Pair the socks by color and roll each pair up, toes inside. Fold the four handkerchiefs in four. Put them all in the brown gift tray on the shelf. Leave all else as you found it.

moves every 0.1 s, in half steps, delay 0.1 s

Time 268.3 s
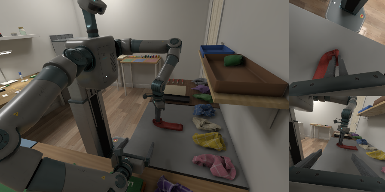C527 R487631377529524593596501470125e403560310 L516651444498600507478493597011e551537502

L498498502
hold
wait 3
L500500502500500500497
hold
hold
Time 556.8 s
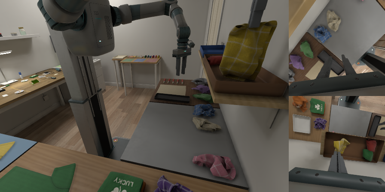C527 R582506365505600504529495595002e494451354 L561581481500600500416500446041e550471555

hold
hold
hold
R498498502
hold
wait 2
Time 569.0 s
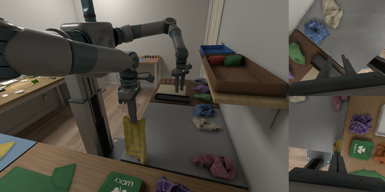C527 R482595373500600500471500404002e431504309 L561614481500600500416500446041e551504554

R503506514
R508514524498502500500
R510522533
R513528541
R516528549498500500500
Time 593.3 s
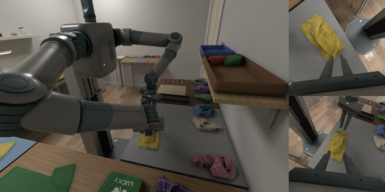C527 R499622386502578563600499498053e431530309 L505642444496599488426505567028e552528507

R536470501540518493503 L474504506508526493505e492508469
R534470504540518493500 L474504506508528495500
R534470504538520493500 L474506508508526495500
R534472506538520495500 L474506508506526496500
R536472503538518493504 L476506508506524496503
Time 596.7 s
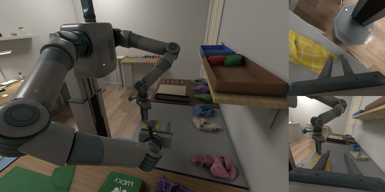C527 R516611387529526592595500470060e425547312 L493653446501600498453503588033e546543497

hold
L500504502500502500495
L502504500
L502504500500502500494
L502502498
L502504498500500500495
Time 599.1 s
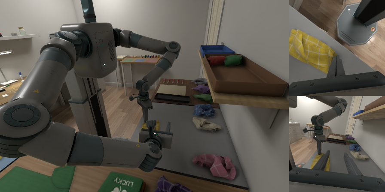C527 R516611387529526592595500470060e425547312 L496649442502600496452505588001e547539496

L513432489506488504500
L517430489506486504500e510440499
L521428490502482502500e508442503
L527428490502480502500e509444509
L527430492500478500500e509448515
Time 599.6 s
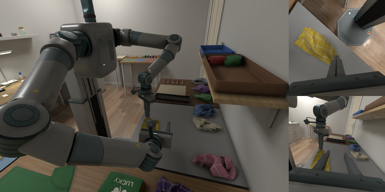C527 R516611387529526592595500470060e425547312 L499634439500600500443500582001e549526497

L531430492500478500500
L531432492500478500500
L532432494500476500500
L529432492500476500500
L532430494500476500500
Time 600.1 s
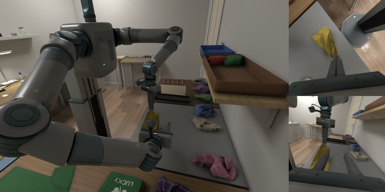C527 R516611387529526592595500470060e426547312 L507619437500600500430500571001e551515501

L532430496500478500500
L532430498500478500500e501448520
L528432504500478500500
L529430506500478500500
L529430512500480500500
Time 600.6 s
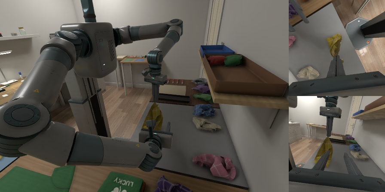C527 R516611387529526592595500470060e425547312 L514604436500600500418500558001e551504507

L529430512500480500500
L529430514500480500500
L527430514500480500500
L527430516500480500500
L527428516500480500500
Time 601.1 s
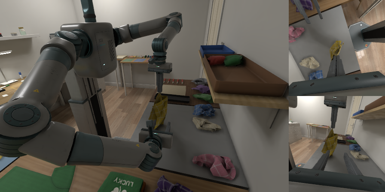C527 R516610387529526592595500470060e425547312 L520589438500600499410500545001e551494515

L527430516502478500500e492454529
L527430514502478500500e492456527
L527432514500480500500e490458525
L527432514500482500500
L525440512500484500500
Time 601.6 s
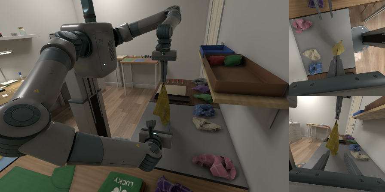C527 R516610387529526592595500470060e425547312 L527573441500600500405500530001e549484522

L519450511500486500500
L513466509500488500500
L507478508
L502488506
hold
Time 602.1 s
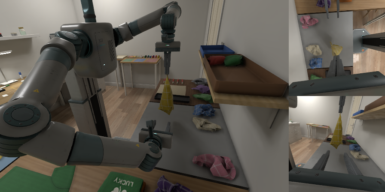C527 R516611387529526592595500470060e425547312 L530565443499600500402499521001e548481525

hold
L500498502
hold
hold
hold
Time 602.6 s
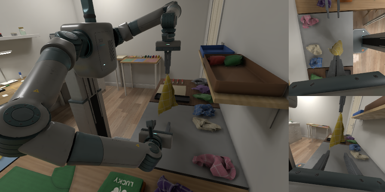C527 R516611387529526592595500470060e425547312 L531564443499600500402499521001e548481525

hold
hold
hold
hold
hold
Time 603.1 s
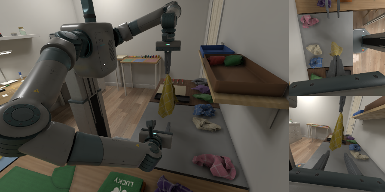C527 R516611387529526592595500470060e425547312 L531564443499600500402499521001e548481525

hold
hold
hold
hold
hold
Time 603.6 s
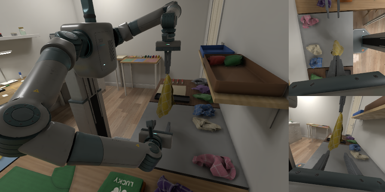C527 R516611387529526592595500470060e425547312 L531564443499600500402499521001e548481525

hold
hold
hold
hold
hold
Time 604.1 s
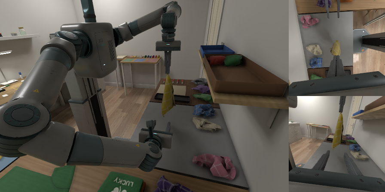C527 R516611387529526592595500470060e425547312 L531564443499600500402499521001e548481525

hold
hold
hold
hold
hold
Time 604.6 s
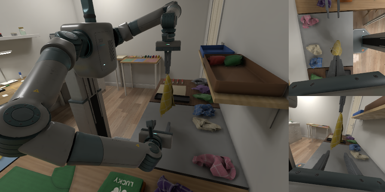C527 R516611387529526592595500470060e425547312 L531564443499600500402499521001e548481525

hold
hold
hold
hold
hold
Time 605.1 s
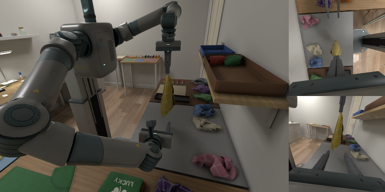C527 R516611387529526592595500470060e425547312 L531564443499600500402499521001e548481525

hold
hold
hold
hold
hold
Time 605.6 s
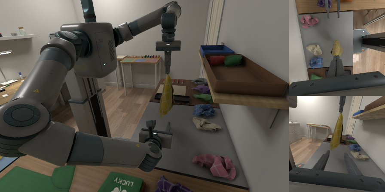C527 R516611387529526592595500470060e425547312 L531564443499600500402499521001e548481525

hold
hold
hold
hold
hold
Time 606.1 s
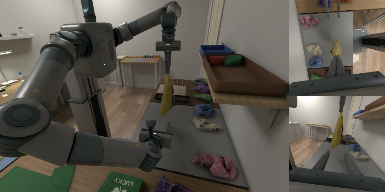C527 R516611387529526592595500470060e425547312 L531564443499600500402499521001e548481525

hold
hold
hold
hold
hold
hold
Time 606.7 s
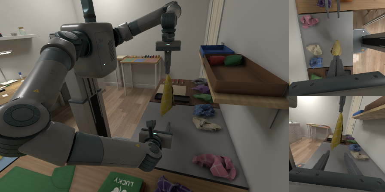C527 R516611387529526592595500470060e425547312 L531564443499600500402499521001e548481525

hold
hold
hold
hold
hold
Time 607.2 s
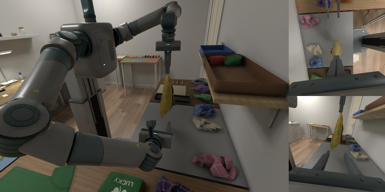C527 R516611387529526592595500470060e425547312 L531564443499600500402499521001e548481525

hold
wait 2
R498498504 L498498502500502500500
R500498506 L498498502500506500500
R503498512 L498498502500512500500
R505498516500500500497 L498498504500520500500
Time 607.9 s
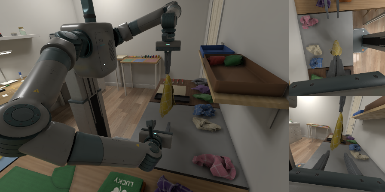C527 R516611387529526592595500470060e426547312 L531564443499600500403499524001e548481525

R506498522 L498498504500526500500
R506500524500498500500 L498498504500530500500
R506500524 L498500502500532500500
R508500524500498500495 L498500502500534500500
R508498524 L498500502500534500500
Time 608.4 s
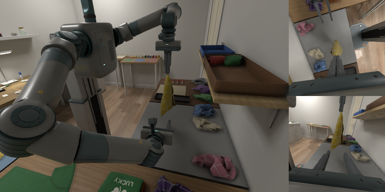C527 R518611392528526592596500471052e428548313 L531564443499600500411499546001e549483525

R508498524 L498498502500534500500
R508498524 L498498504500534498500e502504500
R508500524500500500496 L498498504498534498500
R508500526 L498498504500534500500
R506500526 L498498502500534500500
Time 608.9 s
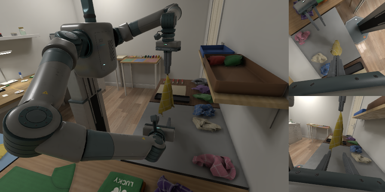C527 R520611397528526593596500471048e431550314 L531564443500600500426500567001e549484525

R508498526500498498500 L498498502500534500500
R508498524500498498497 L498498502500534500500
R508500524 L498498504500534500500
R508500524 L498498502500534500500
R506500524 L498498502500534500500
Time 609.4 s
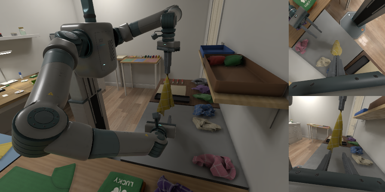C527 R522611402527526593596499472045e433552315 L531564443500600500446500584001e550486525

R508498524500498500496 L498498502500534500500
R508498524e525502506 L498500504500532500500e502504500
R508500524 L498500504500532500500
R508500524 L498500504500534500500
R506500526500500500495 L498498502500534500500
